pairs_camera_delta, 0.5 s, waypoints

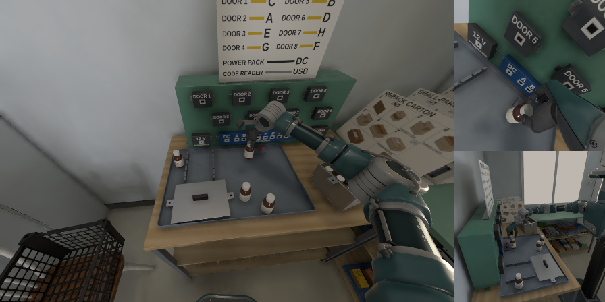R 108 -40 699, 1 73 68, -24 -66 71, 11, tips 15 28 124, 16 64 125, 6 44 65, -10 41 57, -21 41 52. Base. Camera 579, 0 -72 -69

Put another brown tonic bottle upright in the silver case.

position x=+51 y=-50 z=-71 rotation rx=+0.2 ry=+12.9 rz=+12.2 grip=-11 thumb thumb_x=+3 thumb_y=+20 thumb_z=-7 index index_x=+2 index_y=-19 index_z=-7 middle middle_x=+0 middle_y=+1 middle_z=-2 ring ring_x=-1 ring_y=+1 ring_z=-1 little little_x=+0 little_y=+0 little_z=-1 | base forward=+0 left=+0 turn_left=+0.0
